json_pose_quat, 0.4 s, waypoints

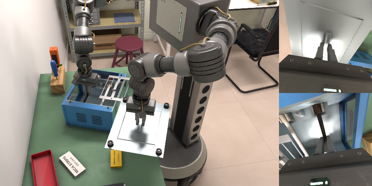R 554 -87 126, 0 0 -100, 73 -68 0, 10. L 472 291 216, 0 0 -100, 73 -68 0, 14. Base. Camera 879 905 1040, -40 -63 -67, -85 53 2
{"right": {"position": [0.554, -0.087, 0.126], "rotation": [0.001, -0.917, -0.399, 0.001], "gripper": 0.010}, "left": {"position": [0.472, 0.291, 0.216], "rotation": [0.002, -0.916, -0.400, -0.001], "gripper": 0.014}, "base": [0.000, 0.000, 0.000]}

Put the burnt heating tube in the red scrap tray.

{"right": {"position": [0.554, -0.087, 0.175], "rotation": [0.002, -0.917, -0.399, 0.000], "gripper": 0.007}, "left": {"position": [0.472, 0.290, 0.217], "gripper": 0.000}}
